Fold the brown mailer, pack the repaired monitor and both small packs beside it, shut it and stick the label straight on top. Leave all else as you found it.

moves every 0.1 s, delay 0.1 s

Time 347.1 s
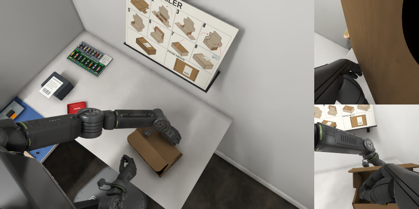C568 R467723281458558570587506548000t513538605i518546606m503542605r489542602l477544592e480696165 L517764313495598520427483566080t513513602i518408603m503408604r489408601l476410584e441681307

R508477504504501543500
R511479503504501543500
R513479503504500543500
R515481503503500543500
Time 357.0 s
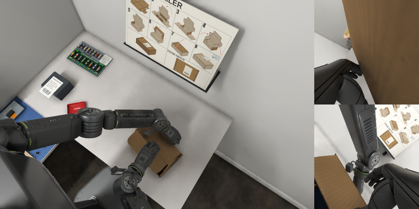C568 R494726287528593525541465584057t513505604i518574606m504574605r490574602l476576591e508692189 L517764313495598520427483566080t512513602i517412604m503408604r489408601l476410584e440681307

R496531498507500493500t500497500i500503500m500503500r500503500l501502499
R498528500509500491500t500497500l500503499
R501521502511500489500
R503516504512499487500t500503500i500498500m500497500r500498500l499500500
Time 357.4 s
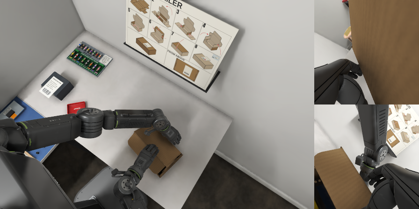C568 R493736287535588532538455581064t513500604i518577606m503577605r490578603l477577591e504695188 L517764313495598520427483566080t512513602i517411604m503408604r489408601l476410584e440681307

R504511504515499484500t500506501i500499500m500499500r500497500 Li500495498
R503509503516499482500t500516500i499494500m500496500
R501506501513500486500t501527498i499488500m500494500 Li501495497
Rt502528497i499487500m500493500 Li501497498
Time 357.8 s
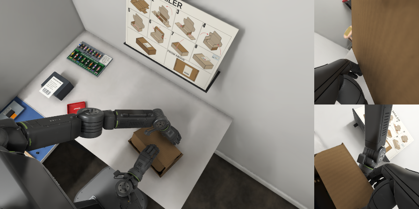C568 R495739288549575545528438573055t512507605i518574606m504575605r490575602l477576591e500697188 L517764313495598520427483566080t512513602i517408603m503408604r489408601l476410584e440681307

Rt501493500i500502500m500501500 Lt501501500i501497498
Rt500483500m500503500 Li501496497
Rt499479500i501505499 Li501496497
Rt499486498i501502499 Lt502500501i502495497
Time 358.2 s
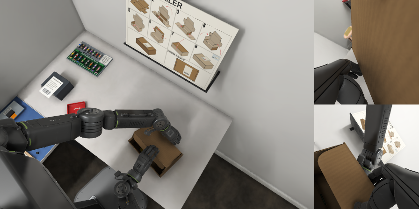C568 R495739288553570548526433570054t513507605i517573606m503573605r490575603l477576591e499697188 L517764313495598520427483566080t512514602i517408603m503408604r489408601l476410584e440681307

Rt499492499 Li502494496
Rt499496499 Li502493495
Rt499500500 Li501493495
R499502499501499499500t500506501i500495500m500496500r500496500l500495500 Lt502498501i501493495
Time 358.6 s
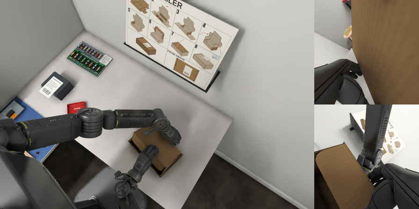C568 R495739288553570548526433570065t512497603i518574605m503574605r490575603l477576591e499697188 L517764313495598520427483566080t512514602i519405602m503408604r489408601l476410584e440681307

R497509497502499498500t500509501 Li500494495
R496515495503499497500t500513501i500494500m500495500r500496500l500495500e497502504 Li500494495
R495518493503500496500t501506501i500497501m500499500r500494500l500496500 Li500498497
R495517493503500497500t501518500i499490500m500497499 Li500503502
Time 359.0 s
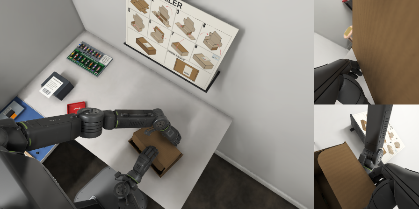C568 R494742287554568550524431569055t512503604i518571605m504569605r490571603l477570591e498698188 L517764313495598520427483566080t512513602i519399597m503408604r489408601l476410584e440681307

R494515494501500499500t502528497i499484499m500494499 Lt502499500i499508505
R494513495498500502500t502532494i499482497m500493498 Li499509506
R495512495496500504500t501522495i500483497m500494499r500499500l500499500 Lt501499499i500508504
R496510495494500506500t500508498i500490499m500496500r500499500 Lt501500499i500506503
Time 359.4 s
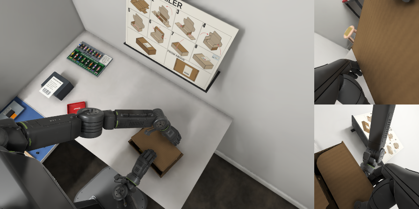C568 R493747286554568550524431568027t515524603i517564605m504563604r490566603l477568592e496699189 L517764313495598520427483566080t513512603i517406602m503408604r489408601l476410584e440681307

R496506494491500509500t499492502i500501501m500503501r500500499
R496502494488500513500i500501501m500502501r500498500l500498500 Lt499502500
R496500494484500517500t498493501i500501500m500503500r500499500l500499500
R496500495484499517500t499496500i500501499m500502500r500501501l500501500 Li501501500
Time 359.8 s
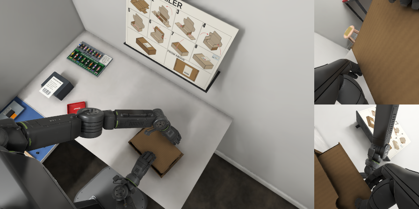C568 R491750284546578542531441575034t515519604i517566606m504564604r490565602l477566591e498698186 L517764313495598520427483566080t514513602i517410604m503408604r489408601l476410584e440681307

R496500496488499512500t499496500i500501499m500503500r500503500l500503500
Rt500493500i500505499m500507500r500507500l500507500 Li500499499
Ri500505500m500505500 Li500497499
Ri500504500
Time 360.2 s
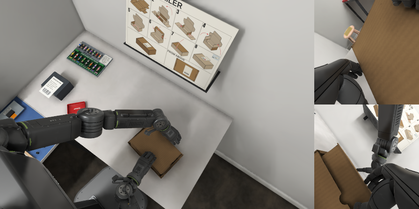C568 R490750282535588532537456581044t514513604i517571605m504569604r490569603l477571592e499697185 L517764313495598520427483566080t513513602i518411604m503408604r489408601l476410584e440681307

Rt500498500
Ri500499500m500499500
R498503496496499505500t499496500i500501500m500503500r500503500l501501500e507496501
R497507491490498510500t499495500m500503501l501500501e512493499
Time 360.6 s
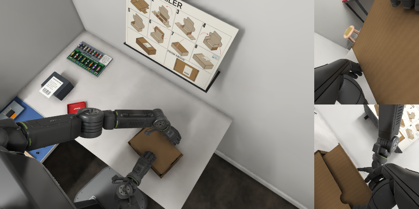C568 R490750282534588532537456582049t514510604i517573605m503570604r490572602l477574591e500696185 L517764313495598520427483566080t513513602i518408603m503408604r489408601l476410584e440681307

R497510489487498513500m500503501r500502500e514492501
R497511492486499514500i501499501m500501501l500500501 L499498500t500498501i500503501m500502501r500502501l500503502
R498511495489499512500i501498501l499502500 L500482503499496498500t500493502i500508502m500507501r500507501l500507504
R498511498492500509500 L499461507497490496500t500488502i500512502m500512501r500512501l500510505e469502534
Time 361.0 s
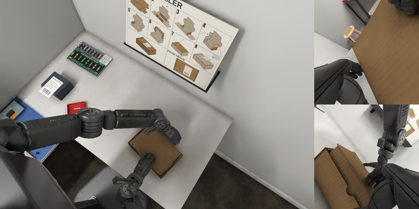C568 R489753279521596520541473587057t513505604i518576605m503575605r490574602l478574592e504694186 L517764313495598520427483566080t513513602i518410604m503409605r489409602l476412585e439681308

R498510499495500505500i500497500 L485452513495485495500i500509501m500511500r500512500l500509504e449504547
R497510500 L465455517493482495500i500506500m500505500r500505500l500504502
L447468520493481494500t500494500i500505500m500505500r500505500l500503501
R498504499i500498500 L437479521493481494500t500493501m500502501
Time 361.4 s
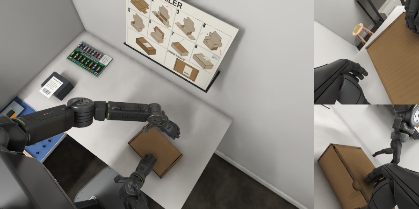C568 R489757279515598515542480588056t513505604i518574606m503574605r490574602l477576591e504694187 L512750317497599515416490554068t513501604i518421605m503420605r490421602l476420590e421683323

Rm500499500 L433486521493482494500t500498500m500501500r500501500
L431489521493482495500t500499500m500502500r500501500
L431491521493482495500
L431491521493481495500
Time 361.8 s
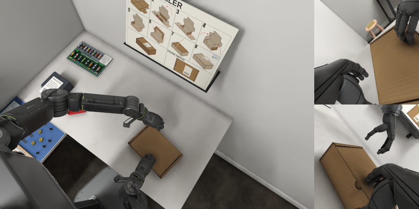C568 R488758278515598515542480588056t513505604i518574605m503574605r490574602l477576591e504694187 L491746324502600507407499536061t513497604i518424605m503423605r490423602l477423590e394684330

L431492521493481494500m500501500
Rm500498500 L432492521493481494500
Ri500499500 L448493516495486496500
L469496509
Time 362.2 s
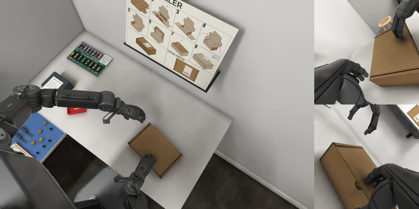C568 R488758278515598515542480588056t513505604i518573605m503574605r490574602l477576591e504694187 L470743332508600501401507515060t513497604i518424605m503424605r490424602l477423590e371678331

L487498503
Ri500501500
Rm500500499
hold
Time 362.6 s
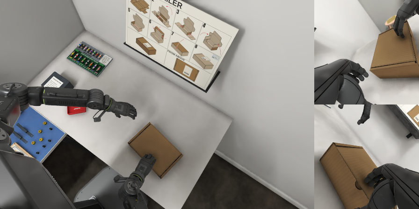C568 R488758279515598515542480588055t513505604i518573605m503573605r490574602l477576591e504694187 L465742333509600499401509510060t513497604i518424605m503424605r490424602l477423590e368677331

R500496499
R500487499
R503476495501500500500m500501501
R510466484504498500500
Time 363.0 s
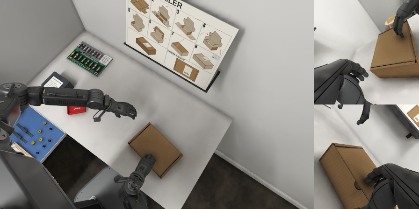C568 R488755278515598515542480588055t513505604i518574605m503573604r490574602l477576591e505694186 L465742333508600499401508510060t513497604i518424605m503424605r490424602l477423590e368677331

R519463471507497499500
R531471459510496499500e526462451
R540481452511495499500e524455446
R546489448511495499500e520451446
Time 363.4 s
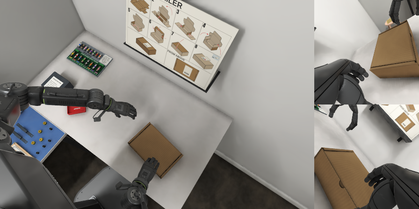C568 R495745270516596523539473588056t513505604i518574605m503574605r490574602l477576591e512684172 L465742333508600499401509510060t513497604i518424605m503424605r490424602l477423590e368677331

R548493446511495499500e514450449
R549494446511495498500e509451454
R542496451510496499500e506458464
R527498466506497499500
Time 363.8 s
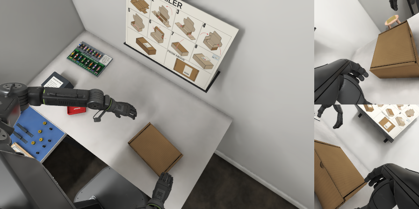C568 R511742253516592536534461585056t513505604i518574605m503574605r490574602l477576591e516668156 L465742333508600499401508511060t513497604i518424605m503424605r490424602l477423590e368677331

hold
hold
hold
hold
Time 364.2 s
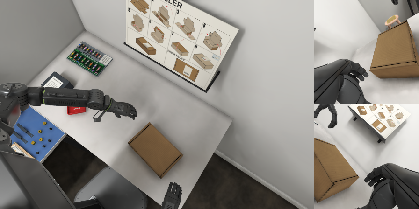C568 R516742247515591539533458585056t513505604i518574605m503574605r490574602l477576591e516665154 L465742333508600499401508510060t513497604i518424605m503424605r490424602l477423590e368677331

hold
B499499506
B497497520
B494495536
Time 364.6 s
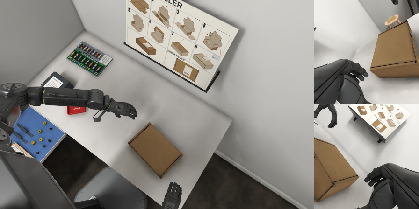C568 R515742248515591539531458585056t513505604i518574605m503574605r490574602l477576591e518665156 L463742333508600499401508509060t513497604i518424605m503424605r490424602l477423590e366677329

B491493549
B490491560
B489489567
B489489569
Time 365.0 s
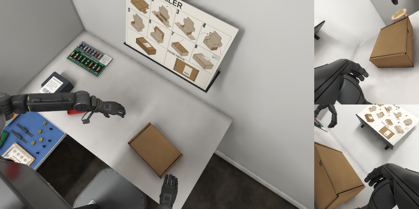C568 R510742258509591541517458589056t513505604i518574605m503574605r490574602l477576591e528665169 L445742334508600501401508493060t513497604i518424605m503424605r490424602l477423590e348677313

B489490567
B490491561
B491492552
B493494539
